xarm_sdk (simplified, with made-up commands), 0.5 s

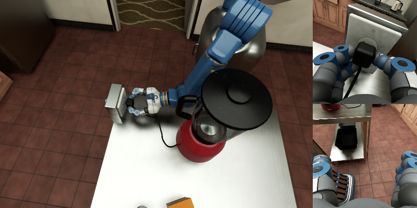R 443 -67 193, 0 89 -45, 100 -2 -4, 115, tips 0 -72 116, 15 70 117, -15 70 117. L 396 611 107, 93 28 -23, 35 -87 34, 22, tips 0 22 114, 16 -23 117, -16 -22 116. Camera 232 902 725, 10 -45 -89, -97 -26 2
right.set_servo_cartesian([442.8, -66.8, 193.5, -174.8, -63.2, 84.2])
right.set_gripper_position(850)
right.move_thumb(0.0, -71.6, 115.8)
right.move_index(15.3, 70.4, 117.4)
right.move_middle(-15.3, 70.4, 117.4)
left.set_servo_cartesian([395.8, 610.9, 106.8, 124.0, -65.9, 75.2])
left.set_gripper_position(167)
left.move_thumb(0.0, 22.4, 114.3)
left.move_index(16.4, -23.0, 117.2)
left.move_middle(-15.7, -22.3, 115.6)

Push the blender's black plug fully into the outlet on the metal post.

right.set_servo_cartesian([443.7, -66.6, 193.1, -174.7, -63.2, 84.1])
left.set_servo_cartesian([411.5, 612.3, 107.4, 123.5, -65.8, 75.6])
left.set_gripper_position(56)
left.move_thumb(1.0, 2.7, 102.3)
left.move_index(3.6, 1.1, 100.2)
left.move_middle(-7.7, -13.2, 111.6)
